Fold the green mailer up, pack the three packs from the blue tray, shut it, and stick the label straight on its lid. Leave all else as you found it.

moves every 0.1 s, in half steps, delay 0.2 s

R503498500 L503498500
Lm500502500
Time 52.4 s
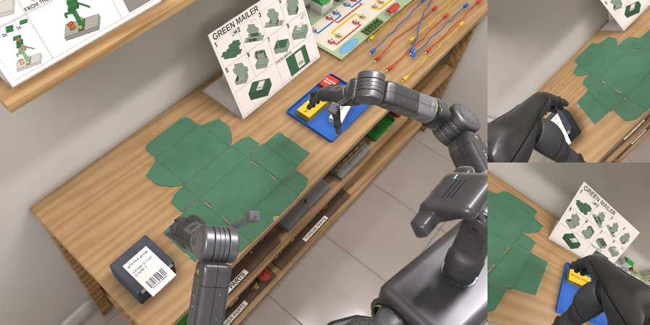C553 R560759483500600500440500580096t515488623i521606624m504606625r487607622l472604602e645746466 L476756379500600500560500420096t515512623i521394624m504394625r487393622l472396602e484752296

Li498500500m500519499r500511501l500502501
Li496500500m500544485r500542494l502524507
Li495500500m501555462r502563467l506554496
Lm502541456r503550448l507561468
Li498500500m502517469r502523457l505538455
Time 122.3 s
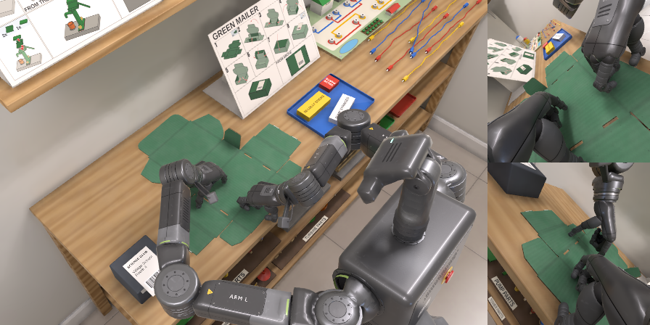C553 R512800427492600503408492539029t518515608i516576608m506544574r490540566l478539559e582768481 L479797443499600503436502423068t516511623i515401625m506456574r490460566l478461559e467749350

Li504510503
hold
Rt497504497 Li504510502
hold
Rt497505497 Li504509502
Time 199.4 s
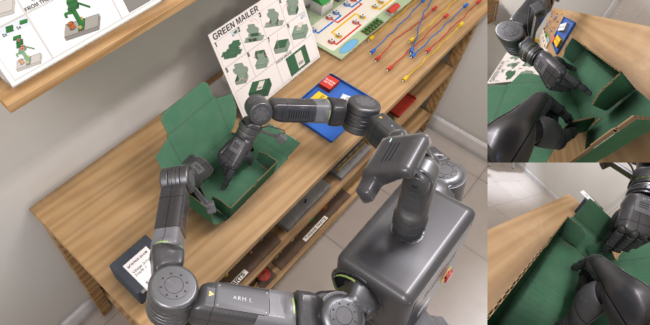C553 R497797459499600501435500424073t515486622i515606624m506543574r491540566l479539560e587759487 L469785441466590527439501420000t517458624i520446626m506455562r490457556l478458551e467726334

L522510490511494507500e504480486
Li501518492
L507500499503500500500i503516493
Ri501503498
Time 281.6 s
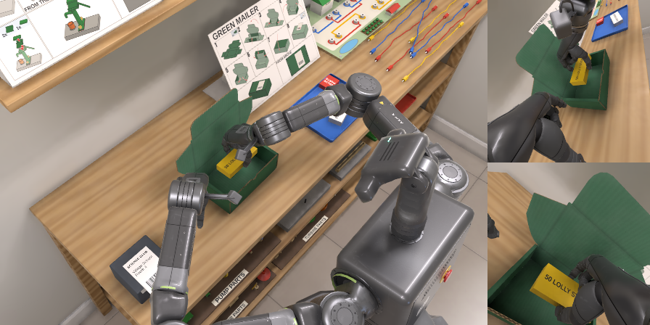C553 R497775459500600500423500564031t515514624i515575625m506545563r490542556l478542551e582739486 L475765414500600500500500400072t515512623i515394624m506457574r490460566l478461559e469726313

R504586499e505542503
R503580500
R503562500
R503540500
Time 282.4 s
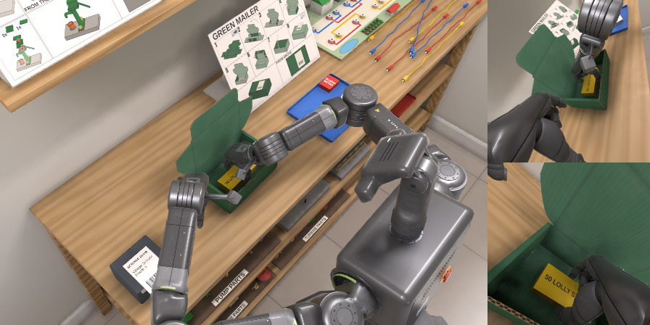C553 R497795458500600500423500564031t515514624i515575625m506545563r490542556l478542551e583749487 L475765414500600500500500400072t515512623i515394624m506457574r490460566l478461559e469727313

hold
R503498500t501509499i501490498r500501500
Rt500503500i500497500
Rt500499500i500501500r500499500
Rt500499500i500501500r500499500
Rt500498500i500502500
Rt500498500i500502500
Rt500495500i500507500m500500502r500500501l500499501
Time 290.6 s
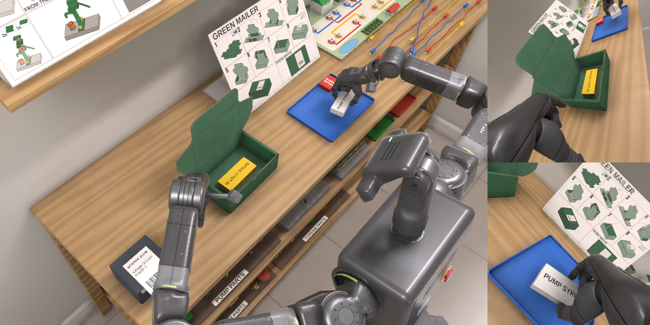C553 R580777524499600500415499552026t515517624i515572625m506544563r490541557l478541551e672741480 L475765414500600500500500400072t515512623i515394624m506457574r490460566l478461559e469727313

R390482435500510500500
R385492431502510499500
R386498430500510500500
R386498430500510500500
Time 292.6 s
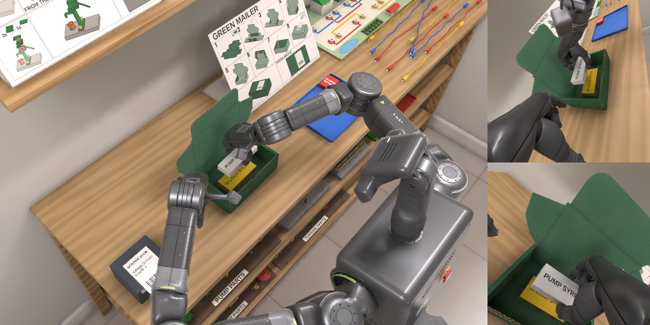C553 R496774458500600501423499564026t515518624i515572625m506545562r490543556l478541551e581738486 L475765414500600500500500400072t515512623i515394624m506457574r490460566l478461559e469727313

hold
hold
hold
R504498502
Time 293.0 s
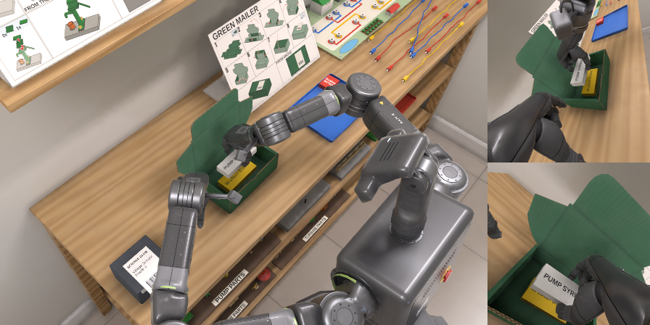C553 R497774458500600500423499564026t515518624i515572625m506545562r490543556l478541551e581739486 L475765414500600500500500400072t515512623i515394624m506457574r490460566l478461559e469727313

hold
hold
hold
R503520500t502513498
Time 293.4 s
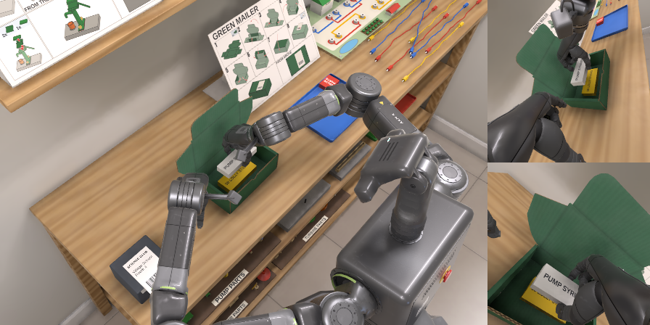C553 R497775458499600500423499564026t515518624i515572625m506545562r490543556l478541551e582739487 L475765414500600500500500400072t515512623i515394624m506457574r490460566l478461559e469727313

R503544500
R506560501
R504556502
R503546500
R502536499
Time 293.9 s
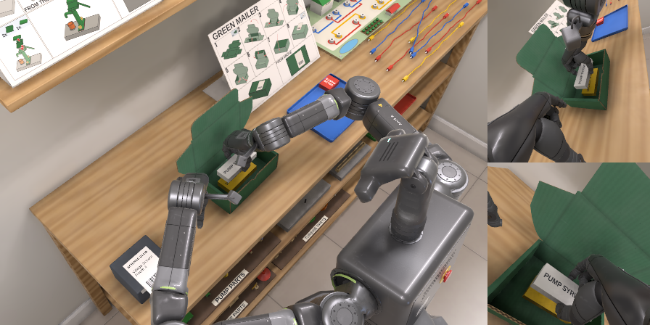C553 R497784459500600500423499564026t516518624i515572625m506545562r490543556l478541551e582744487 L475765414500600500500500400072t515512623i515394624m506457574r490460566l478461559e469727313

R504522499
R503512500
hold
hold
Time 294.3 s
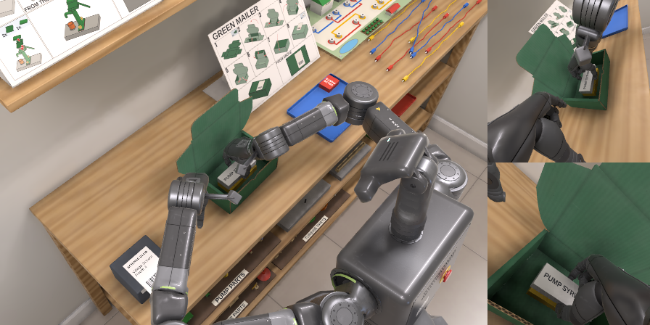C553 R497790458500600500423499564026t516518624i515572625m506545562r490543556l478541551e583748487 L475765414500600500500500400072t515512623i515394624m506457574r490460566l478461559e469727313

hold
Rt501509499i501491499
Rt500503500i500497500
Rt500499500i500501500
Rt500499500
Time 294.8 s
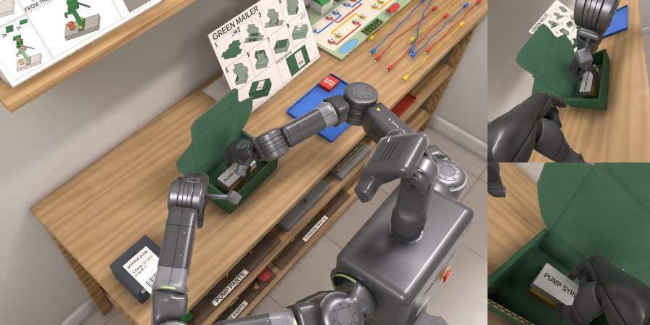C553 R497790458499600500423499564027t516517624i515573626m506545562r490543556l478541551e583748487 L475765414500600500500500400072t515512623i515394624m506457574r490460566l478461559e469727313

Rt500498500i500502500
Rt500498500i500502500
Rt500495500i500507500m500499502r500499501l500499501
Rt500496500m500499506r500499502l500499504
Rt500499500r500498506l500499503
Rm500500506r500499504l501499506
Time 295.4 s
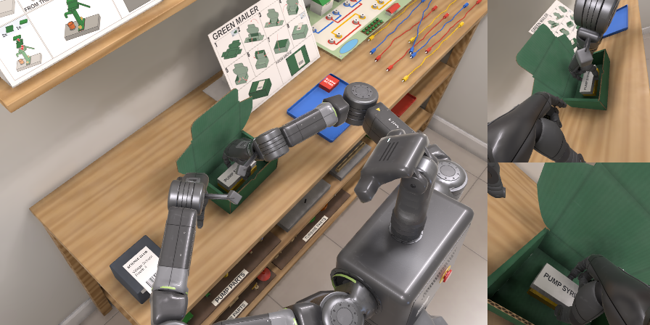C553 R497790458499600500423499564035t515512624i515580626m506544565r490542557l478540553e583748487 L475765414500600500500500400072t515512623i515394624m506457574r490460566l478461559e469727313

R504494499t499500500i500501500m500500506r500499507
R506464498l501499504e497476500
R509430498m500500503r500499503l500500502e498458501
R515410506r500500501l500500501e507450505
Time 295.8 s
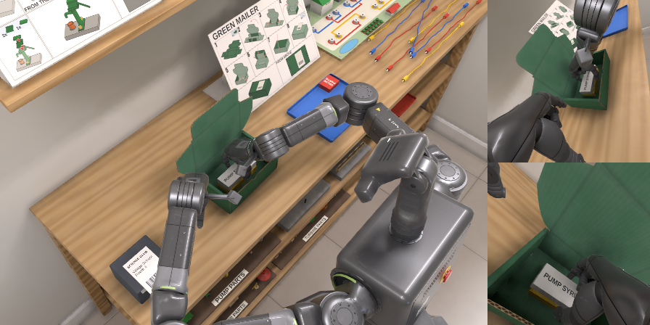C553 R497790458500600500423499564036t515512624i515581626m506544572r490541564l479539558e583747487 L475765414500600500500500400072t515512623i515394624m506457574r490460566l478461559e469727313

R528418519r500500501
R543446540
R556474560m500500501
R576494580
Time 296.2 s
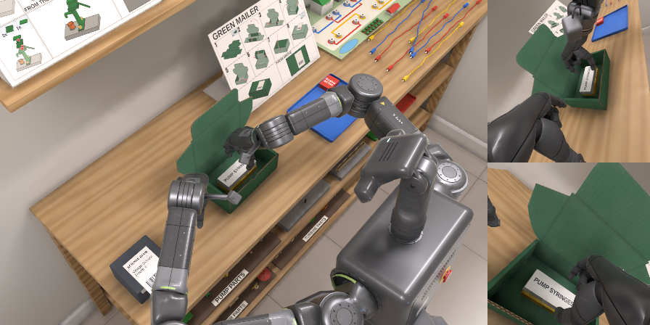C553 R500775460499600501423499564036t515512624i515582626m506544574r490540566l479539560e587739489 L475765414500600500500500400072t515512623i515394624m506457574r490460566l478461559e469727313

R587496594e610504534
R592498601500502500500e622504530
R592498601e622504520
R592500601e620508511
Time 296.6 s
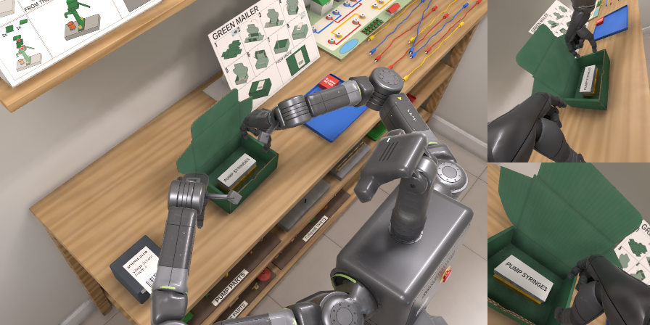C553 R515773476499600500423499564036t515512624i515582626m506544574r490540566l479539560e607740496 L475765414500600500500500400072t515512623i515394624m506457574r490460566l478461559e469727313

R592498603
R588500606
R584502607
R581504607
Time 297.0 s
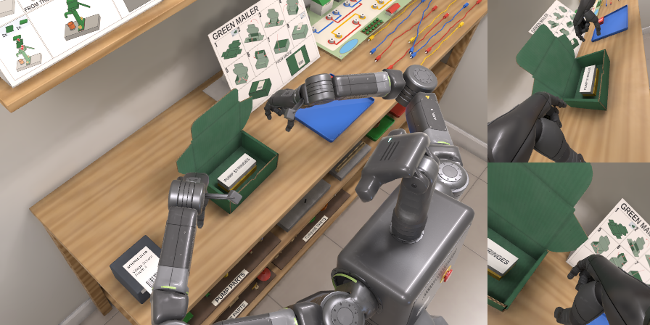C553 R532773496499600500423499564036t515512624i515582626m506544574r490540566l479539560e630741497 L475765414500600500500500400072t515512623i515394624m506457574r490460566l478461559e469727313

R580504608
R580504608
R581504609500502500500e556498483
R581502609e543494486
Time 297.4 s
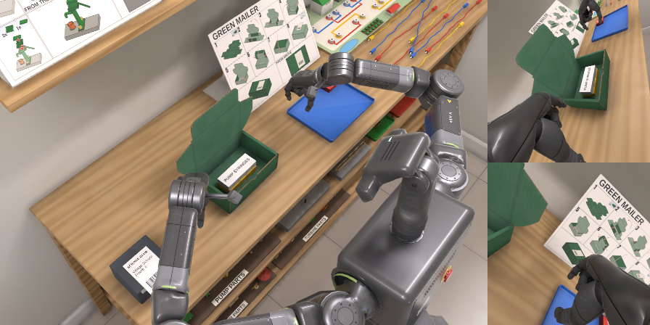C553 R548774518499600500423499564036t515512624i515582626m506544574r490540566l479539560e646743494 L475765414500600500500500400072t515512623i515394624m506457574r490460566l478461559e469727313

R581502609
R579504611
R577510605
R566530591
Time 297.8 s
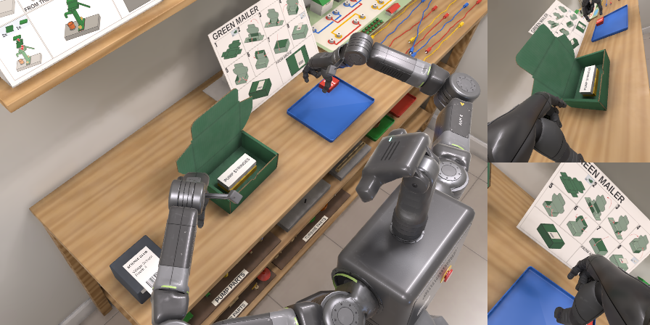C553 R564775540499600500424500565036t515512624i515582626m506544574r490540566l479539560e653743491 L475765414500600500500500400072t515512623i515394624m506457574r490460566l478461559e469727313

R554552572
R531544542
hold
R502498499
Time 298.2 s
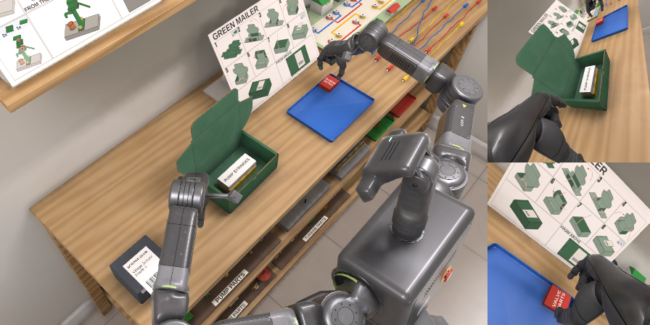C553 R576784558499600500424500565036t515512624i515582626m506544574r490540566l479539560e653745491 L475765414500600500500500400072t515512623i515394624m506457574r490460566l478461559e469727313

hold
hold
hold
hold
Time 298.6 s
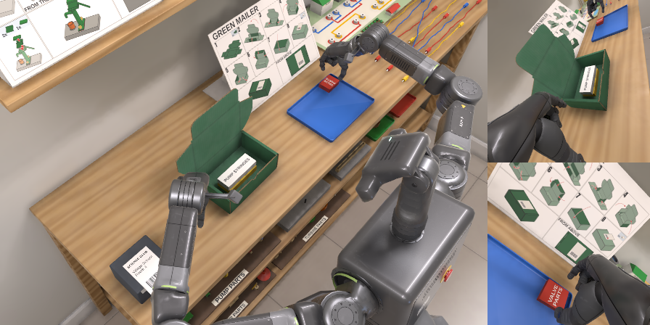C553 R577784558499600500424499565036t515512624i515582626m506544574r490540566l479539560e654745491 L475765414500600500500500400072t515512623i515394624m506457574r490460566l478461559e469727313

R496496495
hold
hold
hold
R502524499
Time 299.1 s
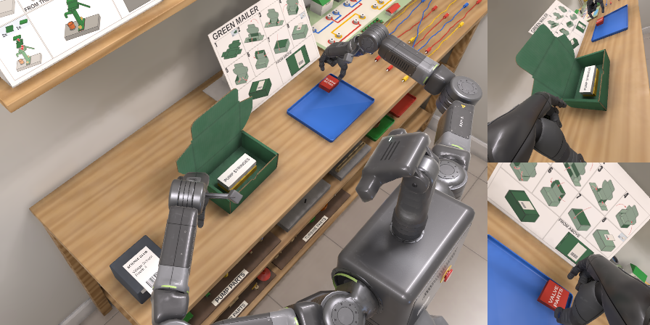C553 R576784557499600500424499565036t515512624i515582626m506544574r490540566l479539560e653745491 L475765414500600500500500400072t515512623i515394624m506457574r490460566l478461559e469727313

R502548499
R503554497
R502536496
R508516491
R516504485
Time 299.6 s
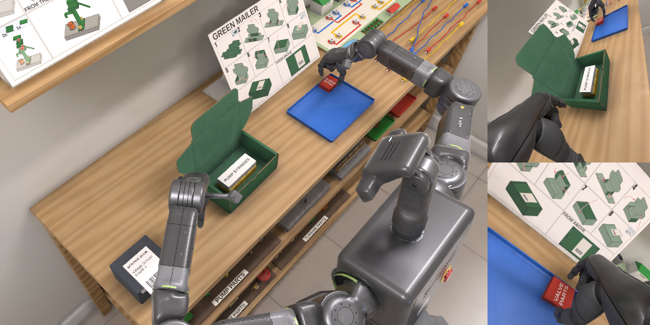C553 R576792558500600500424500565036t515512624i515582626m506544574r490540566l479539560e654747491 L475765414500600500500500400072t515512623i515394624m506457574r490460566l478461559e469727313

R522498480
R522500480
R515504483
R510508490
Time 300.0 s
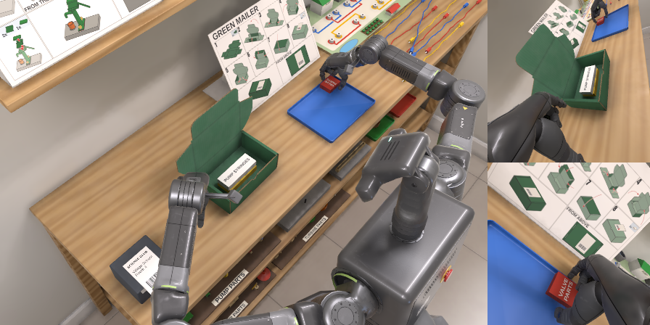C553 R580793555499600501424499565037t515512624i515583626m506544574r490540566l479539560e659746489 L475765414500600500500500400072t515512623i515394624m506457574r490460566l478461559e469727313

R503512495
R503512497i500497500
R502508499
Ri500499500
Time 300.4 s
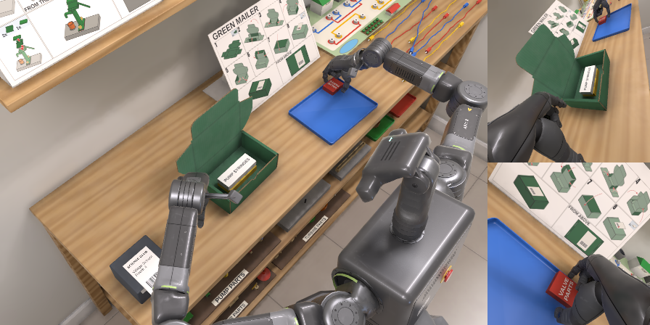C553 R581795553499600500424499565037t515512624i515583626m506544574r490540566l479539560e660746488 L475765414500600500500500400072t515512623i515394624m506457574r490460566l478461559e469727313

hold
Rt500502500
Rt500505500
hold
Ri500500499
Rt500504500
Rt500504500
Rt500504500i500500501
Rt500504500
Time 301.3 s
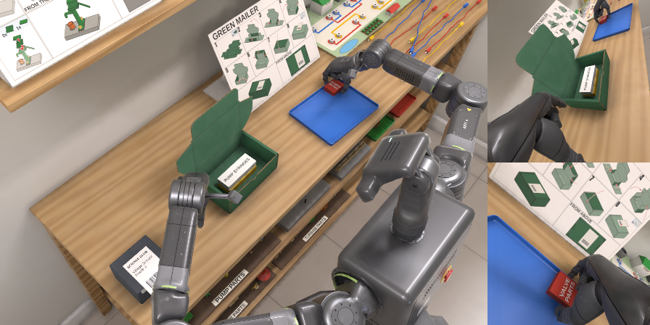C553 R581796554500600500424500565033t515515625i515583625m506544574r490540566l479539560e660747488 L475765414500600500500500400072t515512623i515394624m506457574r490460566l478461559e469727313

Rt500504500
Rt500504500
Ri500501500
Rt500504500
Rt500504500
Rt500504500i500501500
Rt500504500
Rt500505500i500501500
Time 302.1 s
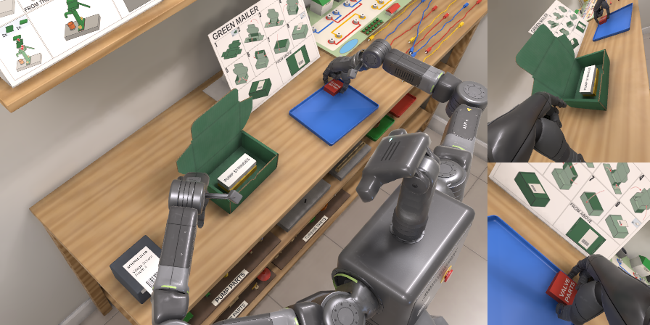C553 R581796554500600500424500565031t515518625i515584626m506544574r490540566l479539560e660747488 L475765414500600500500500400072t515512623i515394624m506457574r490460566l478461559e469727313

hold
Rt500505500i500501500
Rt500505500i500502500
Rt500505500
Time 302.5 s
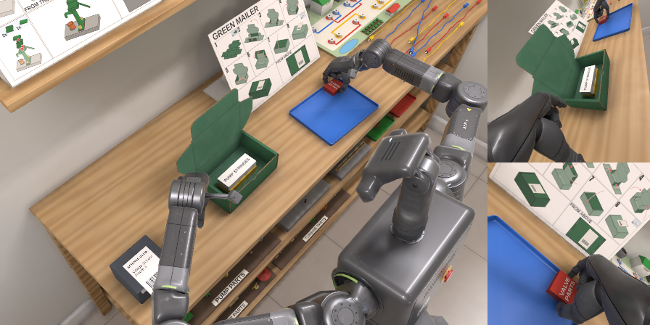C553 R581796553500600500424500565029t515521625i515585626m506544574r490540566l479539560e660746488 L475765414500600500500500400072t515512623i515394624m506457574r490460566l478461559e469727313

Rt500503499i500499500
Rt501507498i501493500m500500498r500500498l500500499
Rt501511497i501489499m500500497r500500497l501500497
Rt501511497i501490499m500500497
Rt501512498i501490499m500500497r500500497l501501497
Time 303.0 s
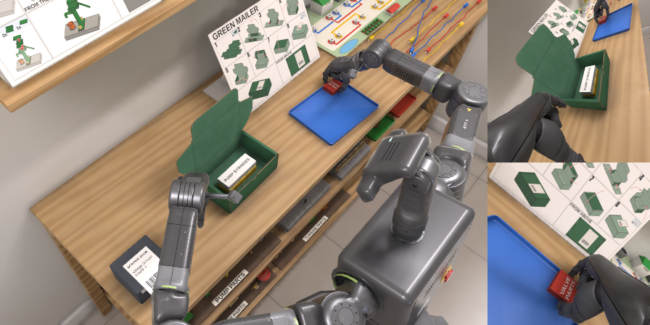C553 R581796554500600500424500565025t515523624i515583626m506544573r490540565l479539559e660747488 L475765414500600500500500400072t515512623i515394624m506457574r490460566l478461559e469727313

Rm500500497r500500497
Rm500500497l500500498
Rm500500497r500500497l500500498
hold
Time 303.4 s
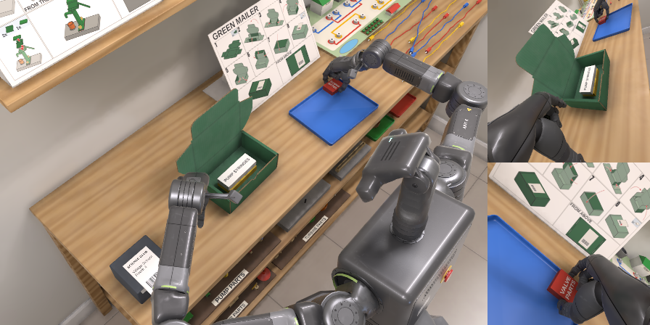C553 R581796554500600500424500565024t515524624i515582625m506544569r490540561l479540555e660747488 L475765414500600500500500400072t515512623i515394624m506457574r490460566l478461559e469727313

Rm500500497r500501497l500501498
hold
Rm500500497l500501498
R499472498r499501498
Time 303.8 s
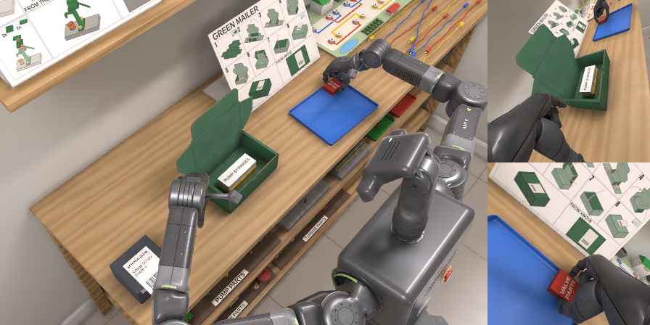C553 R581796554500600500424500565024t515524624i515582625m506544566r491541558l479541553e660747488 L475765414500600500500500400072t515512623i515394624m506457574r490460566l478461559e469727313

R499422498
R487384484i500489499m500501499r499501499l500501499e495474504
R470380460m500501499r500502499
R461416449
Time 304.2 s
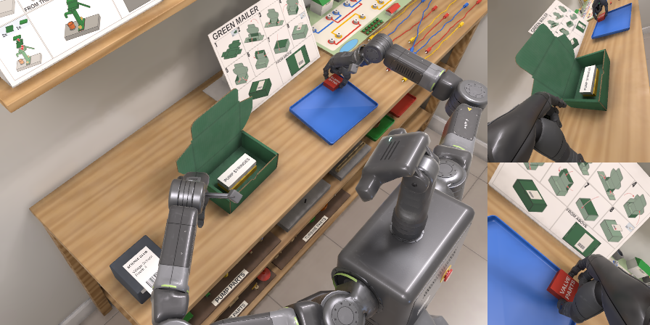C553 R580782552499600500424499565025t514524624i515583625m506545563r490542556l478542551e659744488 L475765415500600500500500400072t515512623i515394624m506457574r490460566l478461559e469727313

R472458466t502512497i501489499
R490488488
hold
Ri501489499
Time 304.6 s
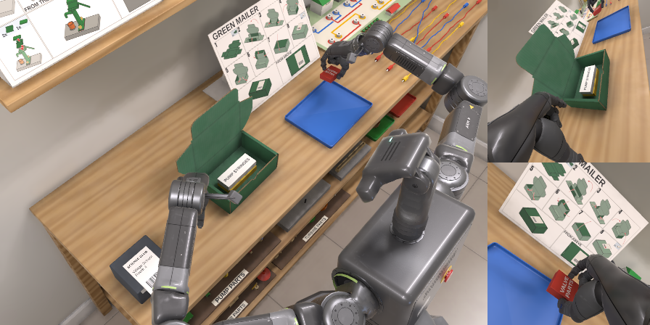C553 R575774547500600500424499565022t515526624i515581625m506545563r490543556l478542551e658742489 L475765414500600500500500400072t515512623i515394624m506457574r490460566l478461559e469726313

hold
R499496496
R484498480
R463500455
R447504438
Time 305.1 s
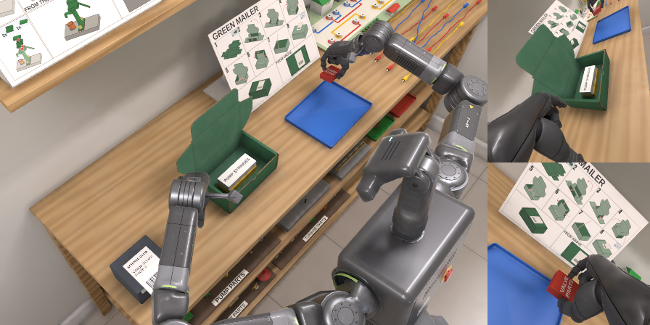C553 R575774547499600500424499565022t515526624i515581625m506545563r490543556l478542551e658742489 L475765414500600500500500400072t515512623i515394624m506457574r490460566l478461559e469726313

R443502433
R443502433
R443502433
R443504433
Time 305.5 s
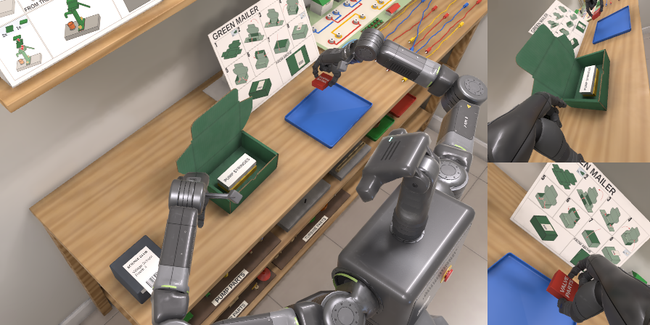C553 R565775535499600501424499565022t515526624i515581625m506545563r490543556l478542551e655743491 L475765414500600500500500400072t515512623i515394624m506457574r490460566l478461559e469726313

R443504433
R444504434e462496513
R444504434
R444502434
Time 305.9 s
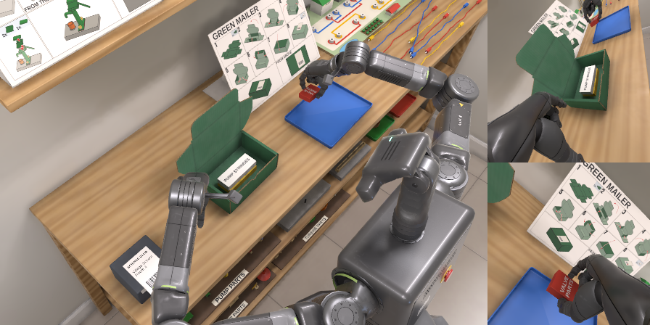C553 R553776521499600500424499565022t515526624i515581625m506545563r490543556l478542551e648744493 L475765414500600500500500400072t515512623i515394624m506457574r490460566l478461559e469726313

R443504433
R443504433
R443504433
R444502434
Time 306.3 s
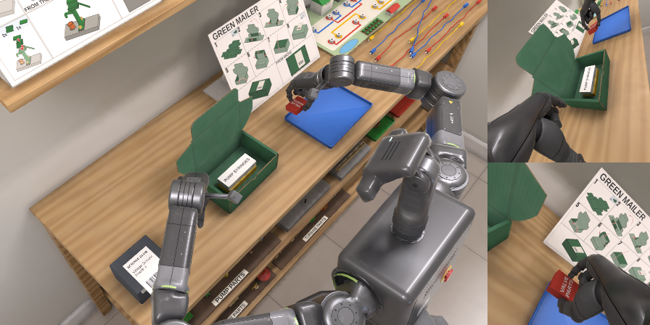C553 R541777509499600500424499565022t515526624i515581625m506545563r490543556l478542551e638744496 L475765414500600500500500400072t515512623i515394624m506457574r490460566l478461559e469726313

R443502433500498500500t500511497
R444502434e428498504
R444504434e427496502
R444504434e425496499
